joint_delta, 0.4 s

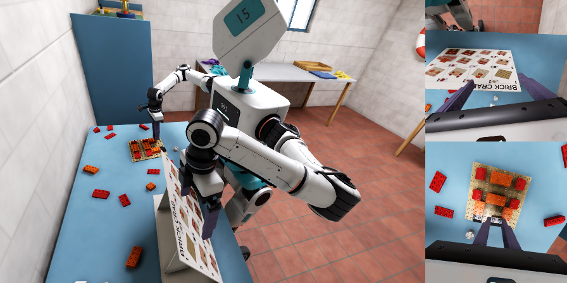R joints 58 82 -70 125 -100 83 39, 339 -362 833, 0 0 -100, 6 -100 0, 30. L joints 114 63 -89 101 -74 110 -139, 420 339 1070, 0 0 -100, 0 100 0, 128. Torso joints 333. Base. Camera 582 624 1533, -44 -68 -58, -88 47 12

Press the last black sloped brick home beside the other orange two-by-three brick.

R461580479514495428502470 L500500500500499500500500 B500500500
